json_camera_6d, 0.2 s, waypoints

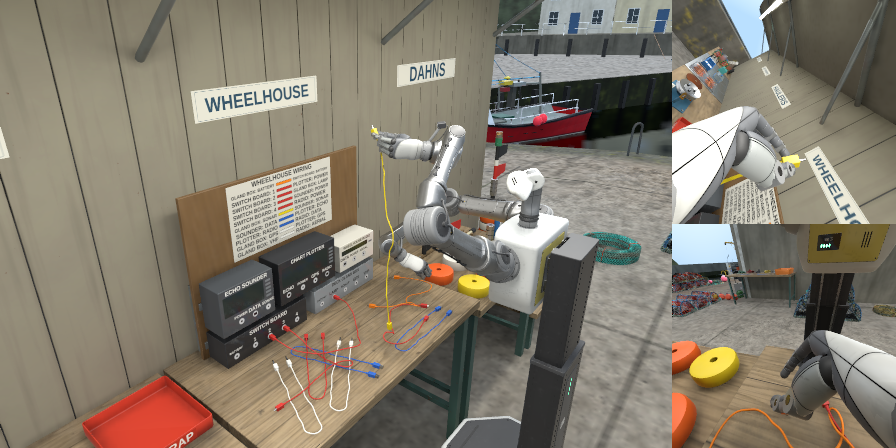R 404 226 2161, 42 57 70, 74 24 -63, 16, tips 15 28 134, 17 74 135, 6 47 79, -11 43 71. L 135 -287 1522, -74 -42 52, 66 -31 69, 1, tips 17 -39 133, 17 -63 135, 7 -48 67, -11 -46 60. Base. Camera 1168, -3 -92 -38
{"right": {"position": [0.404, 0.226, 2.161], "rotation": [0.531, -0.784, 0.322, 0.737, 0.239, -0.633], "gripper": 0.016, "thumb": [0.015, 0.028, 0.134], "index": [0.017, 0.074, 0.135], "middle": [0.006, 0.047, 0.079], "ring": [-0.011, 0.043, 0.071]}, "left": {"position": [0.135, -0.287, 1.522], "rotation": [0.128, -0.854, -0.505, 0.660, -0.306, 0.686], "gripper": 0.001, "thumb": [0.017, -0.039, 0.133], "index": [0.017, -0.063, 0.135], "middle": [0.007, -0.048, 0.067], "ring": [-0.011, -0.046, 0.060]}, "base": [0.000, 0.000, 0.000]}

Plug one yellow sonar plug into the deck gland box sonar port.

{"right": {"position": [0.386, 0.246, 2.153], "rotation": [0.669, -0.728, 0.151, 0.522, 0.315, -0.793], "gripper": 0.017, "thumb": [0.015, 0.028, 0.134], "index": [0.016, 0.074, 0.135], "middle": [0.007, 0.047, 0.079], "ring": [-0.011, 0.044, 0.071]}, "left": {"position": [0.135, -0.289, 1.523], "rotation": [0.129, -0.853, -0.506, 0.667, -0.303, 0.681], "gripper": 0.000, "thumb": [0.015, -0.075, 0.115], "index": [0.025, -0.024, 0.112], "middle": [0.007, -0.048, 0.067], "ring": [-0.011, -0.046, 0.060]}, "base": [0.000, 0.000, 0.000]}
